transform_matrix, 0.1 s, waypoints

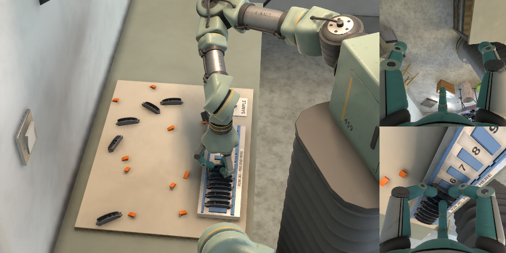R 322 -256 861, 1 4 -100, -92 39 1, 25, tips 0 -21 133, 18 11 133, -17 10 132. L 522 292 1106, 0 0 -100, 0 -100 0, 142, tips 0 82 147, 71 -41 147, -71 -41 147. Base. Camera 722 750 2113, -21 -67 -71, -95 31 -1
right matrix: -0.393 -0.919 0.008 0.322 -0.919 0.393 0.035 -0.256 -0.036 0.007 -0.999 0.861; gripper: 0.025; thumb: 0.000 -0.021 0.133; index: 0.018 0.011 0.133; middle: -0.017 0.010 0.132
left matrix: 1.000 0.000 -0.002 0.522 0.000 -1.000 0.000 0.292 -0.002 0.000 -1.000 1.106; gripper: 0.142; thumb: 0.000 0.082 0.147; index: 0.071 -0.041 0.147; middle: -0.071 -0.041 0.147
base: 0.000 0.000 0.000

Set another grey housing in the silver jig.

right matrix: -0.393 -0.919 0.010 0.329 -0.918 0.393 0.051 -0.262 -0.051 0.011 -0.999 0.873; gripper: 0.026; thumb: 0.000 -0.020 0.133; middle: -0.018 0.011 0.133
left matrix: 1.000 0.000 -0.002 0.522 0.000 -1.000 -0.001 0.293 -0.002 0.001 -1.000 1.105
base: 0.000 0.000 0.001
